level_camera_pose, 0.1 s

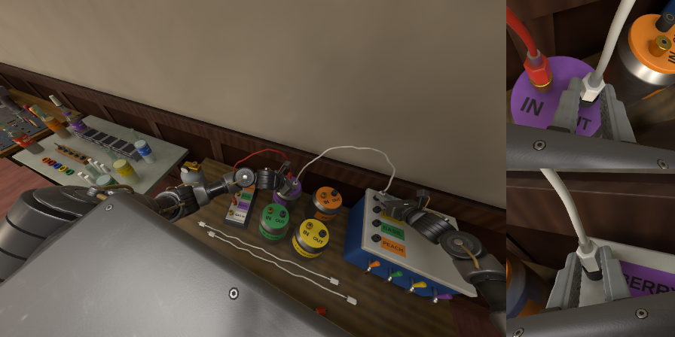R 558 631 374, -4 51 86, 100 -1 5, 21. L 190 651 445, 69 64 34, 45 0 -90, 21. Base. Camera 1612, 0 77 64, 100 0 0
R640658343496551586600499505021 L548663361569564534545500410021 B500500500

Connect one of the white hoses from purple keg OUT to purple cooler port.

R639663343495555583600500506000 L547667361566568533545500410000
